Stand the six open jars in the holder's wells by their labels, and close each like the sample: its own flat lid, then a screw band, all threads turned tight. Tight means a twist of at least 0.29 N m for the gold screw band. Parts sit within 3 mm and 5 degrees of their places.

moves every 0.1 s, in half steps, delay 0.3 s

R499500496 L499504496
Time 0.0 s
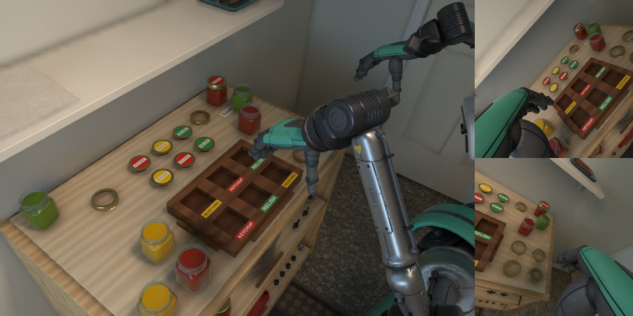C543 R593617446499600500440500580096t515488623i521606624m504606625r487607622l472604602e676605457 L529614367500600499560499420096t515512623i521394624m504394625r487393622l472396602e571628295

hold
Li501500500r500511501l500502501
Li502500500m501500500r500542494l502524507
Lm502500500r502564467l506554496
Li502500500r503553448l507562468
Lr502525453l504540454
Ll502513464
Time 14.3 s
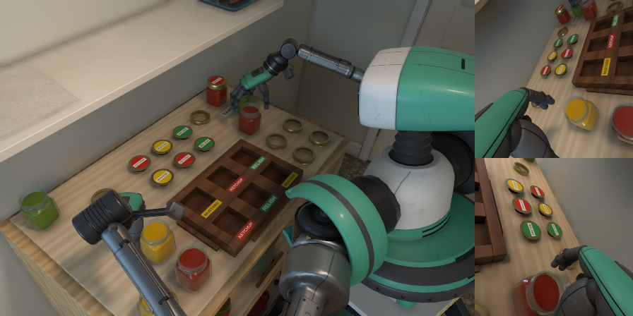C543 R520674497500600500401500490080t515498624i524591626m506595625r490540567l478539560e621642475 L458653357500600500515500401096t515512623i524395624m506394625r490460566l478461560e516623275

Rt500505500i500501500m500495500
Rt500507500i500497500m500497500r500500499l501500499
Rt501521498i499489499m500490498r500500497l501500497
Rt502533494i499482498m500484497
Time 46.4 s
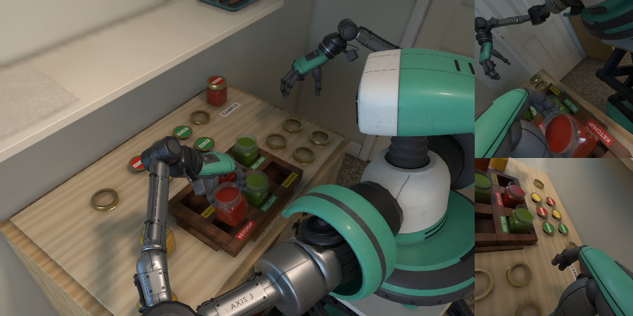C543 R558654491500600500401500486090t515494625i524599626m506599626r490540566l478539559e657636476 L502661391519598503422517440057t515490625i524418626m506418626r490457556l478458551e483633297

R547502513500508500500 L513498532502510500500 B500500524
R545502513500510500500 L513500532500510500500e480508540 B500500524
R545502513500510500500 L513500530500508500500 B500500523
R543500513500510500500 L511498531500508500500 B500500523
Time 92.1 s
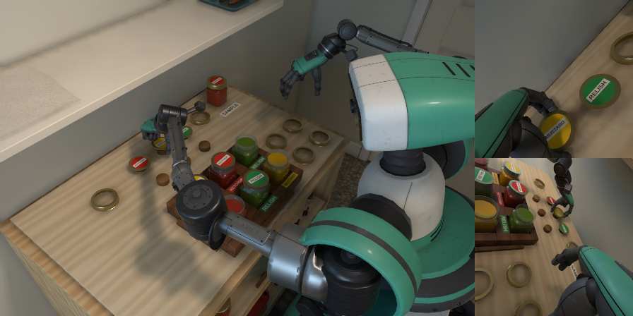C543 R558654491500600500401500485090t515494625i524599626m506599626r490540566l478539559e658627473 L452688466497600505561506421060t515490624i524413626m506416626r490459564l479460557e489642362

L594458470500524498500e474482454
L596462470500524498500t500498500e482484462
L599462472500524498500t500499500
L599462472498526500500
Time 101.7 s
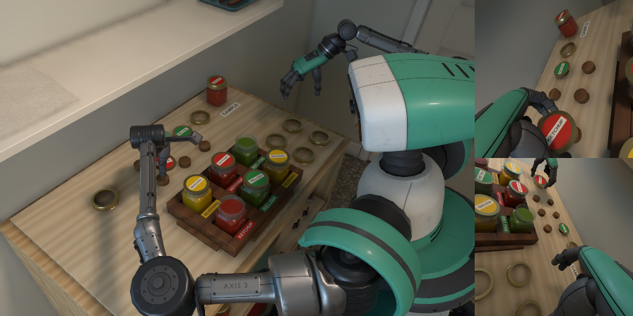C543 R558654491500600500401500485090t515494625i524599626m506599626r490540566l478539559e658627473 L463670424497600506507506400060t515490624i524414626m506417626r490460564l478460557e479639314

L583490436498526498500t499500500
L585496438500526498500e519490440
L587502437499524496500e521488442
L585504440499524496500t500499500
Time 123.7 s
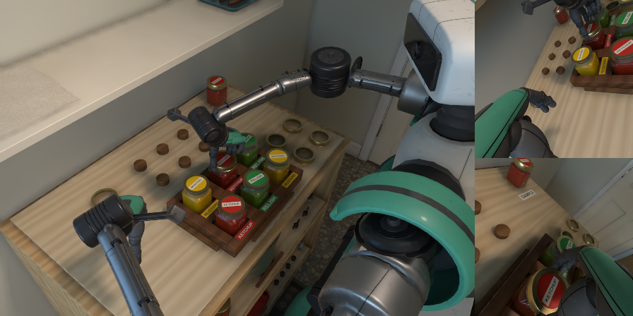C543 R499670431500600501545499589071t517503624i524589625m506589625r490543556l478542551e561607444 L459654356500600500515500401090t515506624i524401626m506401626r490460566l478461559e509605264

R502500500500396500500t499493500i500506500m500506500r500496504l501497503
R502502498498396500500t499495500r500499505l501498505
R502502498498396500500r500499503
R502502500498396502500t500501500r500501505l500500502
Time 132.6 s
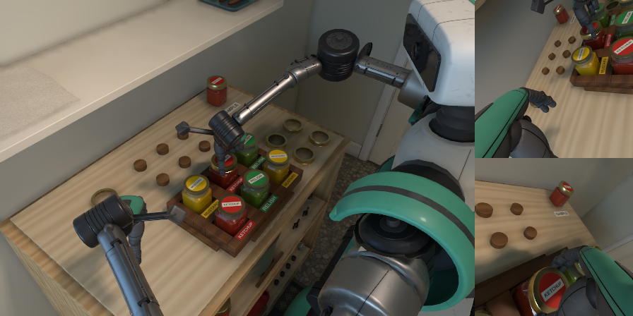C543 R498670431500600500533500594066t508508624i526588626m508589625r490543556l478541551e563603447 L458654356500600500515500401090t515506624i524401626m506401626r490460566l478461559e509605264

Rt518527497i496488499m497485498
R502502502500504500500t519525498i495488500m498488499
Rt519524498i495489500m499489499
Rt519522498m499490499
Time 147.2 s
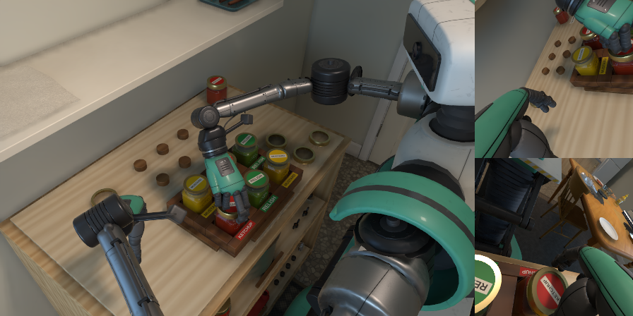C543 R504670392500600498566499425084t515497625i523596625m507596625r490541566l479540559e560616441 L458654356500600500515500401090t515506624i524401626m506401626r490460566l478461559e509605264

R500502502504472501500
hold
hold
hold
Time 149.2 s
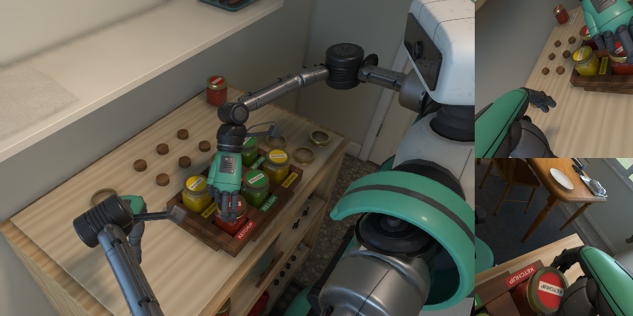C543 R504670392500600501463501407067t515506625i524588625m507588625r490540558l479540553e577612462 L458654356500600500515500401090t515506624i524401626m506401626r490460566l478461559e509605264

R504502497500570500500t503526497m500488498r499501499l500501499e507458505
R505504495502574498500t504528497i498486499m500487498e505514503
R504504497502586498500e498548498
R502504498500594500500t506529496i498485499m500486498r500501499
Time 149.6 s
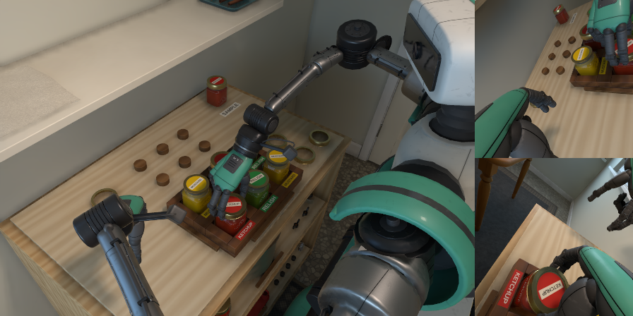C543 R504670392500600500423500436067t514506625i524588625m507588625r490542557l478542552e580600466 L458654356500600500515500401090t515506624i524401626m506401626r490460566l478461559e509605264

R500504498502600500500
R499502496502606500500t505527497
R499502496502608500500e437518437
R499502496502608500500t503525498i499486500m500487499e433510426
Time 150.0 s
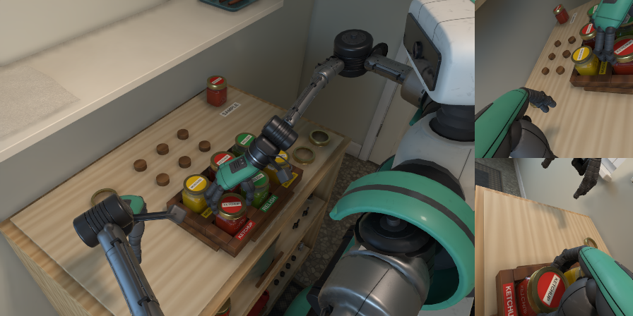C543 R504671392500600499400500496067t515507625i523589625m506588625r490542556l478542551e577609463 L458654356500600500515500401090t515506624i524401626m506401626r490460566l478461559e509605264

R500504498504608497500e436508419
R500502498504608497500
R498502498502606498500t503527497e454528416
R498504498502600498500t504529496i499485499m500487498e463518423
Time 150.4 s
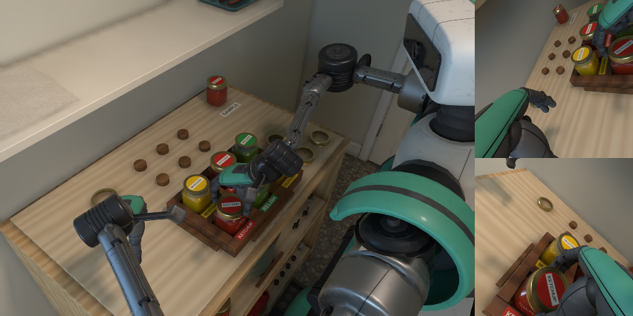C543 R504671392499600499426500568067t515506625i523588625m506588625r490543556l478542551e565612449 L459654356500600500515500401090t515506624i524401626m506401626r490460566l478461559e509605264

R500502498502586498500t504531496i499484499m500486498e469486436
R502502498502562498500t507530496e476468455
R502502498500534498500t512529496
Rt517528497i496486499
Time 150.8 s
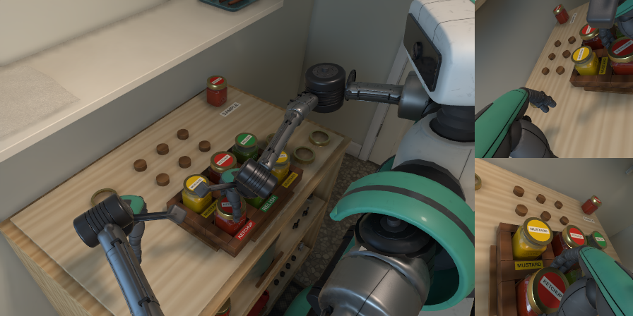C543 R504671392500600500493500600066t508507624i526588625m508589625r490543556l478542551e557615434 L458654356500600500515500401090t515506624i524401626m506401626r490460566l478461559e509605264

Rt520526498m497484498
R502502500500504500500t521524498i495487500m497485498
Rt521524498m497486498
Rt520523498i495488500
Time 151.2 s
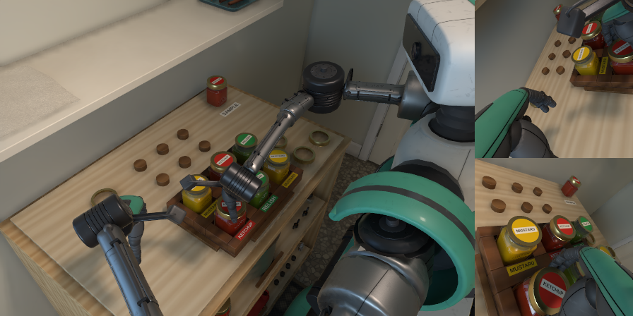C543 R504671392500600500500500600066t507508624i526587625m508589625r490543556l478542551e555613432 L458654356500600500515500401090t515506624i524401626m506401626r490460566l478461559e509605264

Rt512514500i497492500m498492499 Lt500504500i500496500m500495500
R500500500t501502500i500498500m500498500 Lt501505499
Rt498499500i501500500m501501500 Li500496499
R500498498t499499500i501501500m501502500
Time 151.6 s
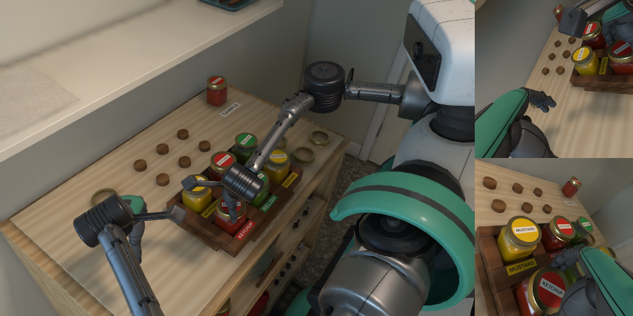C543 R504671392500600500500500600067t509507624i525588625m507589625r490543556l478542551e556613432 L459654356500600500515500401092t515506624i524400626m506400626r490460566l478461559e509605264

R500494498t500499500i500502500m501502500 L498504502500498500500
R500486498t500498500i500502500m501502500e498480498 L493508509500496502500i500497499
R503474504t502492500i499507500m500507500r500499502l500499502e499464504 L485514523500492500500
R510458513t505490500i498509500m499510500r500499504l501498503e503452516 L474524539500484500500
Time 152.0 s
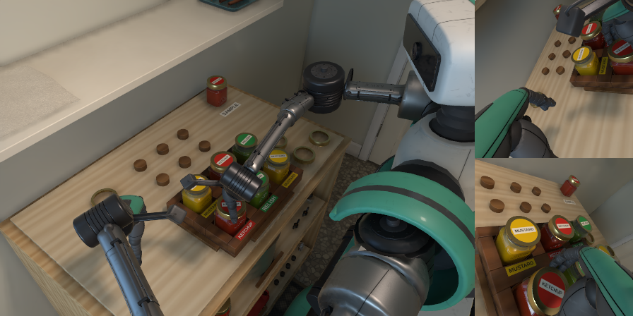C543 R504670392500600500502500600071t507505624i526590625m507592625r490543556l478542551e555613432 L458654356500600500515500401096t516510623i524400626m506396626r490460566l478461559e509605264

R519452531500496498500t506492500m499507500r500497505l501498506e514450538 L462534555500478500500
R532460558500486498500t505496500m499502500r500499506l500499503e531448566 L452542569500474500500
R541472578500474500500t503498500i499500500e549450587 L446546578500470502500
R549486589500462500500t502499500r500500504l500500502e567458601 L444548582500468502500
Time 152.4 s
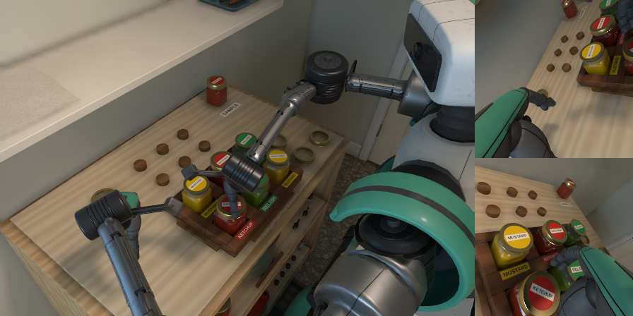C543 R507661396500600500500500600090t512495624i525600625m507601625r490540560l479540555e556604435 L452659365500600500528500404096t516510623i524398626m506396626r490460566l478461559e503608270

R550492593500452500500r500500502e583466602 L446548582500468502500
R550496593500450500500r500500502e599472599 L444548580500468502500
R552496593500450500500l500500502 L444548580500468502500
R552498593500450498500r500500501 L444550580500468502500
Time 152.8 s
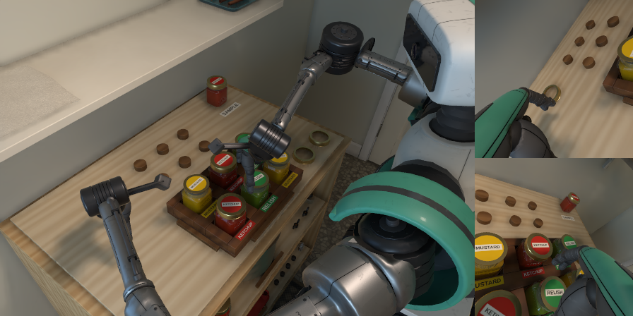C543 R517657415499600500470500596091t514494624i524599625m507600625r490540565l478540558e570596456 L440669382501600500548500412096t516510623i524398626m506396626r490460566l478461559e494614285

R550498593500450500500 L444548580500468502500
R550498593500452500500l501499501e655496558 L444548580500468502500
R552496593500452500500e667500540 L447546575499470504500
R550496593500450500500 L452542567499472504500
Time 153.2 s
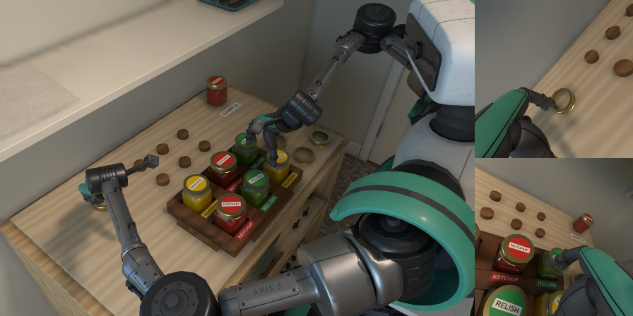C543 R527657434500600500438500578091t514494624i524599625m507600625r490540566l478540559e597593474 L428679399501600500567499426096t516510623i524398626m506396626r490460566l478461559e488620306

R550496593502450502500 L460530553501478504500
R550498595502450502500 L474524537500484502500
R550496595500450500500 L485514521
R550496595500450500500 L493506507500496502500
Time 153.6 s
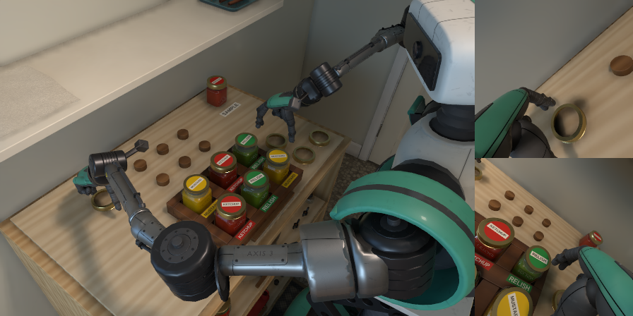C543 R538656454500600500414500551090t514494624i524599625m507600625r490540566l479539560e632596480 L419687412500600500579500439096t516510623i524398625m506396626r490460566l478461559e489624328

R548496594500450500500 L496504501
R548496594500450502500
R547498590502452502500
R541500580502456500500
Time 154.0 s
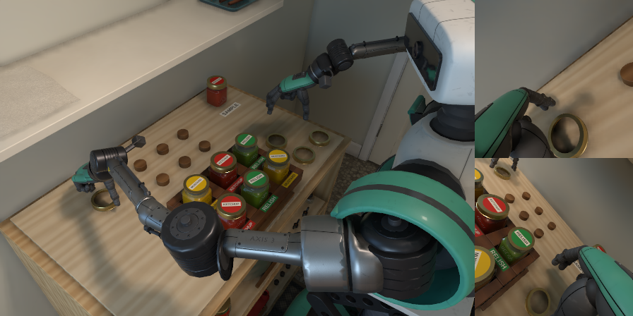C543 R548654474500600499402500518090t514494624i524599625m507600625r490540566l479539560e655603473 L418688413499600500581500441096t516510623i524398625m506396626r490460566l478461559e490625334

R532500562502464500500
R523500541500476500500
R514500522500486500500
R506502509
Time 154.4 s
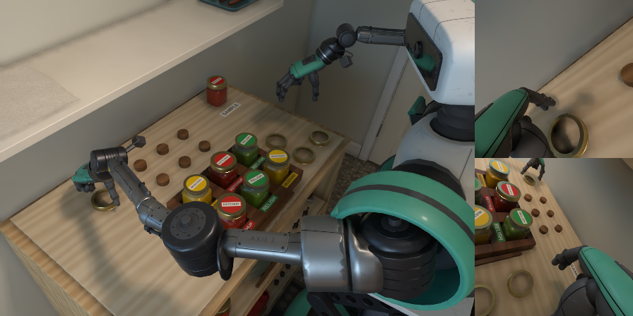C543 R556654488500600500400500491090t514494624i524599625m507600625r490540566l479539560e660604471 L418688414499600500581500441096t516510623i524398625m506396626r490460566l478461559e490625334

hold
hold
hold
hold
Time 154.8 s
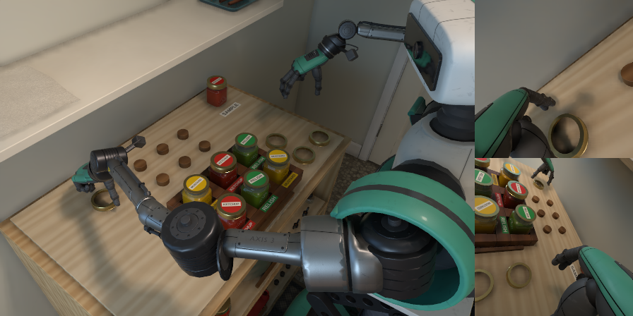C543 R558654491500600500401500485090t514494624i524599625m507600625r490540566l479539560e660604471 L418688413499600500581500441096t516510623i524398625m506396626r490460566l478461559e490625334

L502520500t499492501i500503500m500504500
L502536500t499486501i500508500m500509500
L500536502t500485501i500509500m500511500
L500522502t500488500m500511500
L500512500t500495500i500507499m500511500
Li500499500m500501500
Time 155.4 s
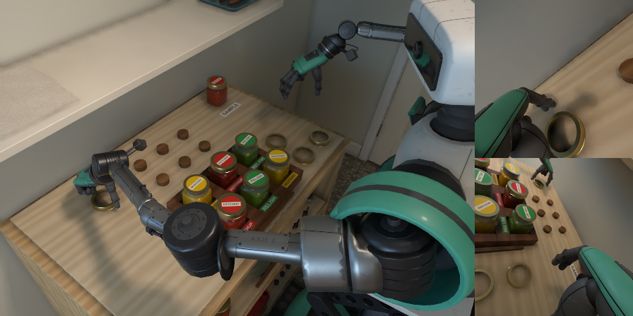C543 R558654491500600500401500485090t514494624i524599625m507600625r490540566l479539560e660604471 L418693414500600500581500441078t515498625i524406627m506404626r490460566l478461559e491627336

Lt501484499i500505500m500505499r500500499l501499499
Lt502469496i499510500m500510498r500500497l501499497
Lt502462493i499518500m500517498
Lm500518497r500500497
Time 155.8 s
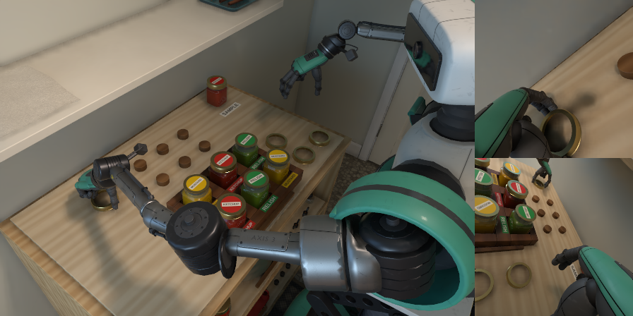C543 R558654491500600500401500485090t514494624i524599625m507600625r490540566l479539560e660604471 L418694414499600500581500441071t515495624i524409626m506410626r490460566l478461559e492627337

L500500500t502466493i498520499m500519497r500500497l501499498
L500492500t502468494i498518499m500518497l501499498
L504480499500496500500t502472495i498516500m500516498r500500497l500500498
L520466499500480500500t501475496i499512500m501513499r500500497l500500498e485478468
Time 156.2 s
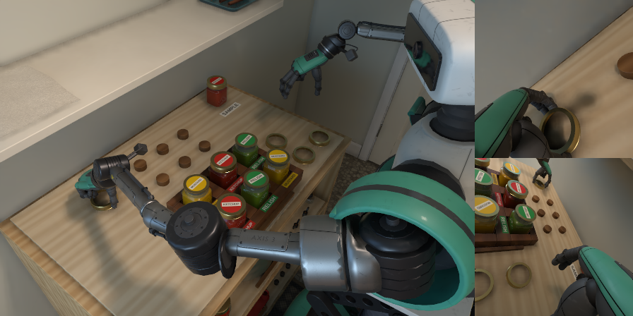C543 R558654491500600500401500485090t514494624i524599625m507600625r490540566l479539560e660604471 L418694414499600500581500441066t515490624i524409626m506409625r490460563l479460557e492627337

L542456495500464500500t501479497i499510500m501511499l500500498e481472458
L564450496500450500500t501482498i499509500m501509499r500499497l500499498e485474458
L582448493500442500500t501484499i499508501m500508500l500499498e489478471
L590452493500440500500t501485499
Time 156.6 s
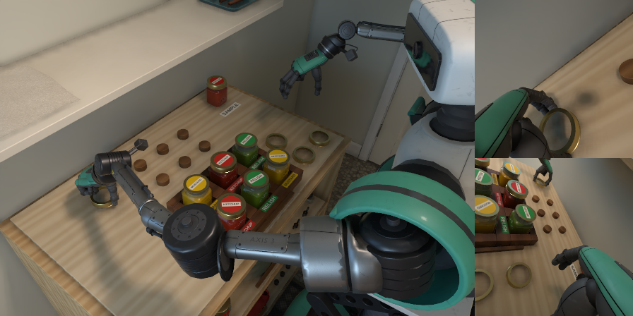C543 R558654491500600500401500485090t514494624i524599625m507600625r490540566l479539560e660604471 L421689414499600500586500449067t515491624i524409625m506410625r490460559l479460554e489624331

L592452493500440498500r500499499l500499499
R500502500 L594454495498438498500t501480498i499510500m500511499
L596454494498438498500t502472496i498514500m500514498r500498499
L596456494498440498500t502468495i498516500m500516498
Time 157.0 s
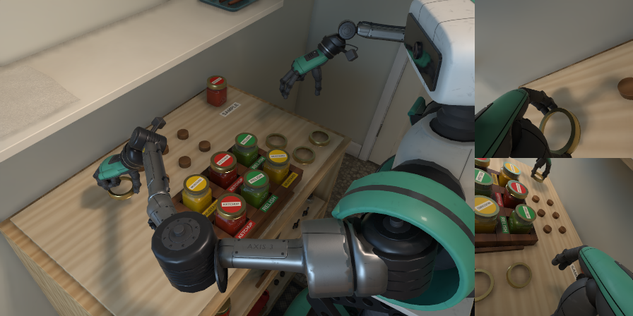C543 R558654491500600500401500485090t514494624i524599625m507600625r490540566l479539560e660604471 L440677412499600501600501493068t515492624i524409626m506409625r490459557l478459552e488621327

L598458492497440496500e507490545
L600468492497438496500t502470495e506476548
L600476494498440498500t502471496i499514500m501514499e504446548
L592488493498448498500t502473496e503426544
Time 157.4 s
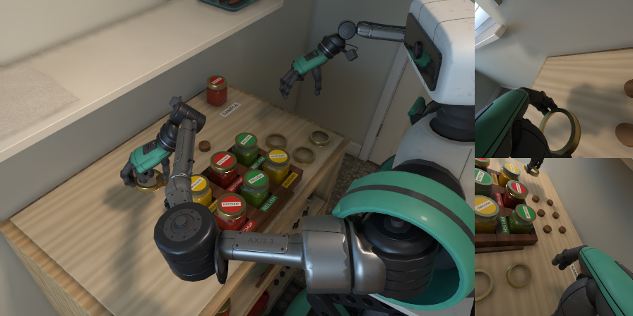C543 R558654491500600500401500485090t514494624i524599625m507600625r490540566l479539560e660604471 L457668411499600501595501531066t515491624i524410626m505410625r490457556l478458551e489620333

L575496490498456498500t502475497i499513500m501513499e506426536
L553504491497468496500t501476497i498512500m500512499e506452525
L534504495499480496500t501477498i498511500m500511499e505474517
L516504499499490496500t501478498
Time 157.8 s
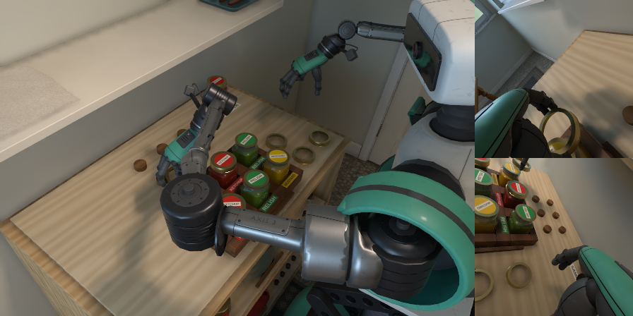C543 R558654491500600500401500485090t514494624i524599625m507600625r490540566l479539560e660604471 L477664409499600500575501566067t515491624i524410626m506410626r490457556l478458551e490608342

L506502501t501479498i499510500
L502502500t501477497i499511500
Lt502474496i499513500m501513498
L500504500t502472496i498514500m501514498
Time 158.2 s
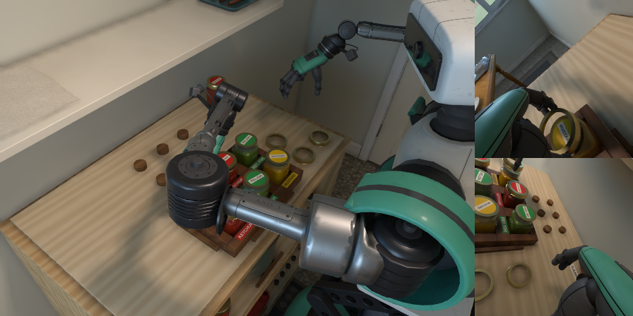C543 R558654491500600500401500485090t514494624i524599625m507600625r490540566l479539560e660604471 L483664408500600500566500575067t515492625i524410626m506410626r490457556l478458551e490605344

L499512504
L499520506e504492510
L499522506t501473496i498513500m500513498e504488510
L498516502e503488506
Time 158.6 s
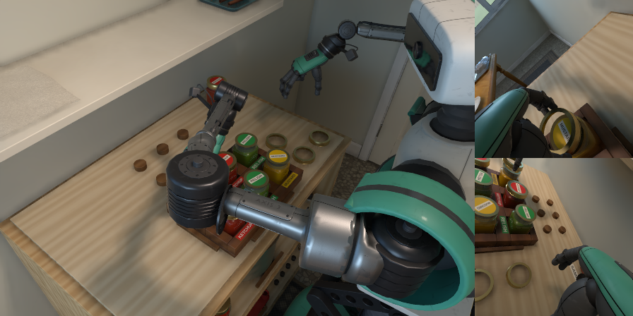C543 R558654491500600500401500485090t514494624i524599625m507600625r490540566l479539560e660604471 L483664408500600500566500575067t515491624i524409626m506410625r490457556l478458551e490605344

L500512500t501475496e501488504
L500508500500504502500t501475497m501512499e500486500
L502508498500524502500t501476497i499512500e496482490
L498500500502550500500e489478469
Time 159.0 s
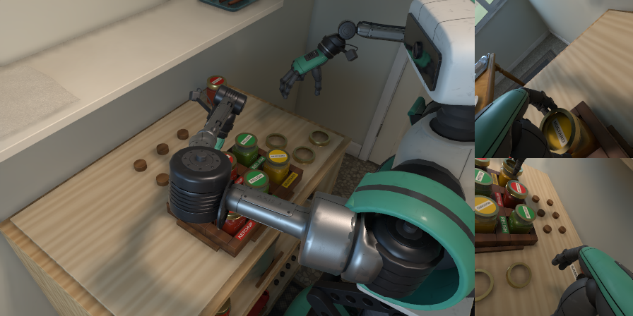C543 R558654491500600500401500485090t514494624i524599625m507600625r490540566l479539560e660604471 L483668409500600500566500575067t515491624i524409626m506410625r490457556l478458551e491603346

L498500498500580500500t502477497i499511500
L498502498500600500500m501511499e481472430
L498502498500608500500t502478498
L496502499500610500500i499510500e487476407
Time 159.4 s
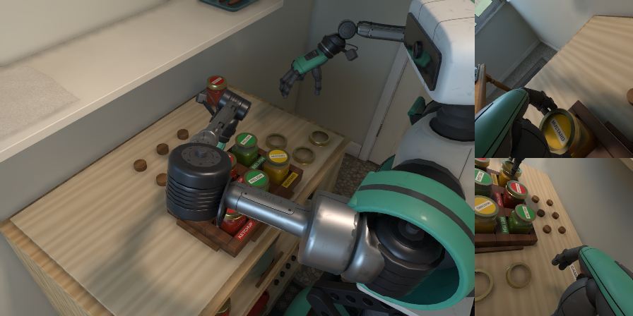C543 R558654491500600500401500485090t514494624i524599625m507600625r490540566l479539560e660604471 L483669408500600500587500548067t515492624i524410626m506410625r490457556l478458551e489600340

L496502501502612502500
L496502501502612502500e497488397
L496502501502612500500t502474497
L496502501502610500500t502472496i498510500m501511498
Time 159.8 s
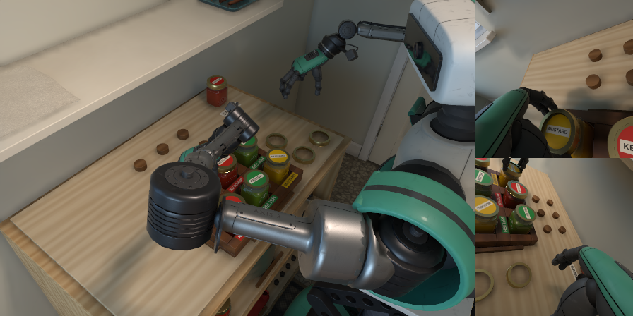C543 R558654491500600500401500485090t514494624i524599625m507600625r490540566l479539560e660603471 L483669408500600499598499481067t515493624i524410625m506411625r490457556l478458551e486596322

L496502501502596500500i498511500e507496446
L494502503502580500500m501511499
L496502503502574500500
L494500503502570500500t500474497i499510500m501510499
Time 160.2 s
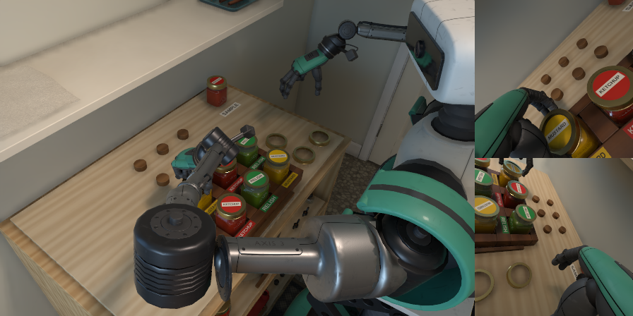C543 R558654491500600500401500485090t514494624i524599625m507600625r490540566l479539560e660604471 L483669408500600499555499416067t516493624i524411625m506411625r490457556l478458551e487595306

L495502505502568500500t499476497m501510499
L497502505502570498500t499478497i499509500m501509499e495544507
L497502505502580498500t499478498i498508500m501508499e493568519
L497502505502592498500t498479498
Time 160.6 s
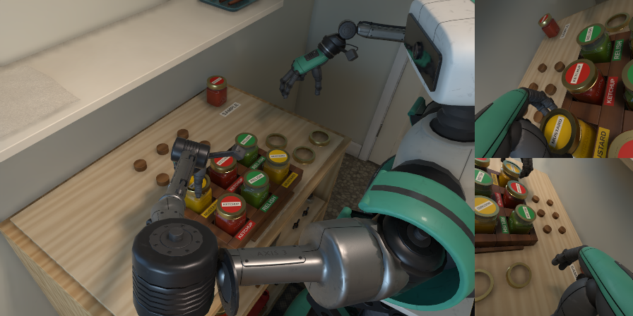C543 R558654491500600500401500485090t514494624i524599625m507600625r490540566l479539560e660604471 L482669408499600499498499400067t517492624i524410625m506411625r490457556l478458551e487596304

L499502504502592498500
L501502504501580496500t498480498
L503502504501556496500
L503500504500528498500t498479498
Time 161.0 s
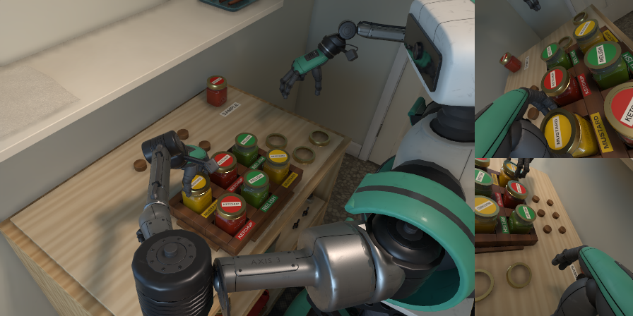C543 R558654491500600500401500485090t514494624i524599625m507600625r490540566l479539560e660604471 L482669408499600500447499415067t517492624i524410625m506410625r490457556l478458551e486608311

hold
Lt498477497i499510500m500510499
hold
Lt499488500i499505501m500505500
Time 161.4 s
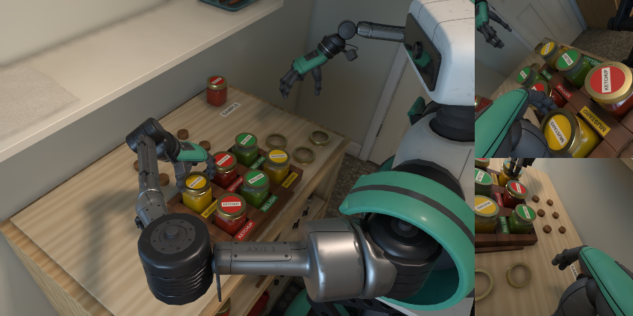C543 R558654491500600500401500485090t514494624i524599625m507600625r490540566l479539560e660604471 L482669408499600500422500438067t516492624i524410625m506410625r490457556l478458551e485610317

L500500502t501500500i499500500m501500500
L500500502500488498500t500501500i500499500m500499500
L500500500500464500500t500501500i500498500m500498500
L500500498500438500500t500501500i500498500m500498500e502482447
L502502498500418500500t500502500i500497500m500497500
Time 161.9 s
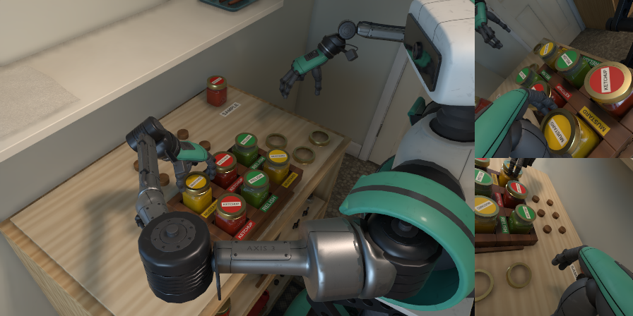C543 R558654491500600500401500485090t514494624i524599625m507600625r490540566l479539560e660604471 L482669409500600500422500437069t516494624i524409626m506409625r490457556l478458551e486610317

L502502498500410500500t501510500i500493500m500493500r500502504l501502502
L502502500502414500500t500510500i500495500m500495500r500501503l500501502e507464456
L502500500502422500500t500507500i499499500m500498500r500502507l501502506
L502502500500424500500t499500500l500500504
